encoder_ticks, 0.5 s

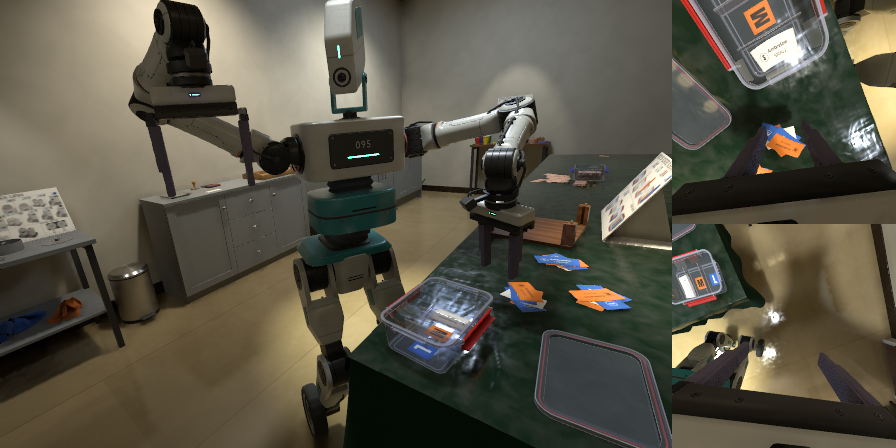R joints -3 119 27 100 -56 105 -157, 347 -413 377, 0 0 -100, 0 -100 0, 128. L joints 104 31 -114 95 100 -82 -26, 465 192 108, -7 16 -98, -100 -8 6, 63. Torso joints 327. Base. Camera 970 -407 464, -89 33 -30, 37 93 -8
2016,3402,2353,3189,1410,3241,258,128,3232,2406,747,3126,3182,1111,1746,63,327,0,0,2048

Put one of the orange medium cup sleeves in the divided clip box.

2015,3403,2353,3188,1410,3241,257,128,3214,2643,684,3197,3112,1248,2129,63,326,0,0,2048
